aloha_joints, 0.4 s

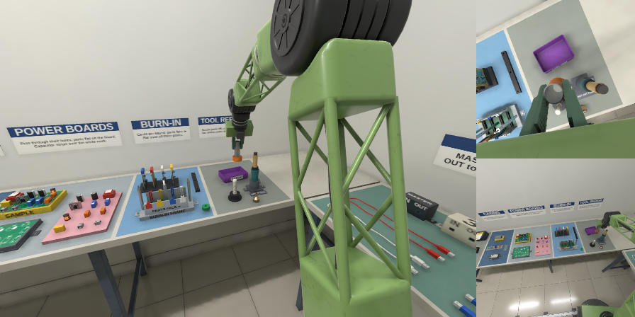R joints -4 16 96 -2 43 4, 842 43 969, 43 0 -90, 1 -100 0, 25. Torso joints 288. Base. Head -10 22. Camera 31 179 1248, 91 -16 -37, -17 -99 0
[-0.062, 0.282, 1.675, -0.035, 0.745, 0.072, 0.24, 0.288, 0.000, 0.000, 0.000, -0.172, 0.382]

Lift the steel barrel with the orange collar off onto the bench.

[-0.090, 0.344, 1.803, -0.012, 0.554, 0.031, 0.00, 0.288, 0.000, 0.000, 0.000, -0.175, 0.382]
